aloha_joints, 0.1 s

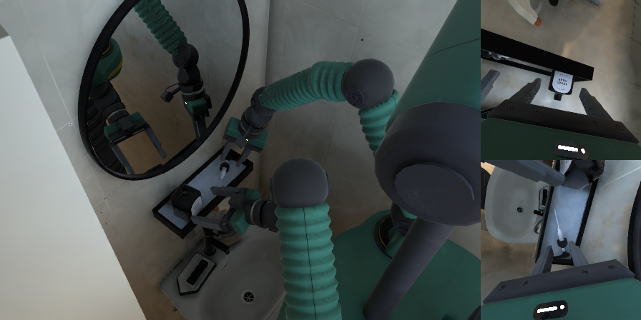R joints 1 30 -4 106 26 29 38, 567 -190 1248, 31 16 -94, 83 43 34, 38. L joints -41 40 11 125 -113 65 162, 513 -18 1259, 89 19 -42, -20 98 0, 92. Torso joints 941. Base. Camera 53 422 2218, 39 -50 -77, -78 -62 0
[-0.707, 0.699, 0.186, 2.183, -1.964, 1.130, 2.819, 0.84, 0.022, 0.522, -0.064, 1.852, 0.446, 0.504, 0.656, 0.35, 0.941, 0.000, 0.000, 0.000]

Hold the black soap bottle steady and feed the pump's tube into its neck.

[-0.644, 0.735, 0.171, 2.144, -2.058, 1.088, 2.822, 0.84, 0.017, 0.584, -0.057, 1.816, 0.456, 0.477, 0.661, 0.35, 0.941, 0.000, 0.000, 0.000]
